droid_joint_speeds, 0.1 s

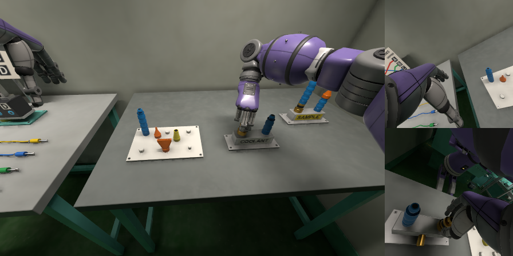R joints 132 46 -106 59 128 -110 -129, 512 -315 91, 0 1 -100, -83 56 0, 31, tips 15 24 125, 24 69 125, 6 70 125, -10 41 66. L joints 124 43 -56 100 66 -101 47, 577 184 262, 0 0 -100, -100 0 0, 96, tips 15 12 123, 21 -106 124, 4 -106 125, -13 -107 122. Torso joints 327. Camera 194 -26 398, 73 -23 -64, -30 -95 0

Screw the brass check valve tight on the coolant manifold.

[0.00, 0.00, 0.00, 0.00, 0.00, 0.00, 0.00, 0.69, 0.000, 0.015, 0.000, 0.000, 0.000, 0.000, 0.000, -0.010, 0.000, 0.000, 0.000, 0.000, 0.00, 0.00, 0.00, 0.00, 0.00, 0.00, 0.00, 0.00, 0.000, 0.000, 0.000, 0.000, 0.000, 0.000, 0.000, 0.000, 0.000, 0.000, 0.000, 0.000, 0.000]
